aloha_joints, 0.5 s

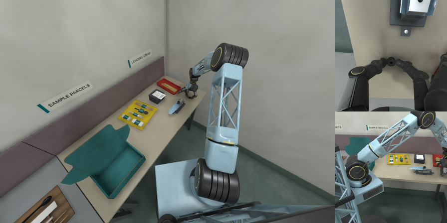R joints 21 52 14 82 -15 47 -47, 823 -168 26, 1 0 -100, 70 71 1, 21, tips 0 -23 176, 30 124 157, 0 22 178, -30 124 157. Torso joints 472. Camera 16 191 818, 63 -10 -77, -15 -99 0
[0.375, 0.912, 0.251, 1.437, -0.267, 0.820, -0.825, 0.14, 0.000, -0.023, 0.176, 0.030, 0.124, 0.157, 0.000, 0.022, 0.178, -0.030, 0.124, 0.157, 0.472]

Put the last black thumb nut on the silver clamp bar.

[0.401, 0.839, 0.289, 1.435, -0.260, 0.898, -0.849, 0.03, 0.000, -0.014, 0.173, 0.030, 0.110, 0.169, 0.000, 0.007, 0.173, -0.030, 0.109, 0.169, 0.471]
